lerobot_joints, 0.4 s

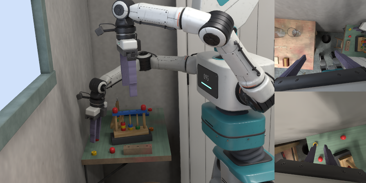R joints 94 40 -104 78 -94 76 -109, 581 -288 72, 13 -9 -99, -54 -84 0, 32. L joints 144 13 -125 65 -36 99 -141, 474 121 415, 0 0 -100, 0 -100 0, 128. Torso joints 385. Base. Camera 674 1291 750, -18 -94 -28, -98 21 -6
{"right_j1.pos": 93.8, "right_j2.pos": 40.3, "right_j3.pos": -103.9, "right_j4.pos": 78.1, "right_j5.pos": -93.8, "right_j6.pos": 76.5, "right_j7.pos": -108.7, "right_grip.pos": 25, "left_j1.pos": 144.1, "left_j2.pos": 13.4, "left_j3.pos": -125.4, "left_j4.pos": 65.4, "left_j5.pos": -36.5, "left_j6.pos": 99.1, "left_j7.pos": -140.8, "left_grip.pos": 100, "t1.pos": 385.1, "forward.pos": 0.0, "left.pos": 0.0, "turn_left.pos": 0.0}

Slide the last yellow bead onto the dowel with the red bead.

{"right_j1.pos": 90.7, "right_j2.pos": 35.6, "right_j3.pos": -104.4, "right_j4.pos": 74.6, "right_j5.pos": -95.3, "right_j6.pos": 73.3, "right_j7.pos": -109.2, "right_grip.pos": 25, "left_j1.pos": 144.1, "left_j2.pos": 13.5, "left_j3.pos": -125.4, "left_j4.pos": 65.5, "left_j5.pos": -36.5, "left_j6.pos": 99.1, "left_j7.pos": -140.8, "left_grip.pos": 100, "t1.pos": 385.1, "forward.pos": -0.1, "left.pos": 0.0, "turn_left.pos": 0.0}
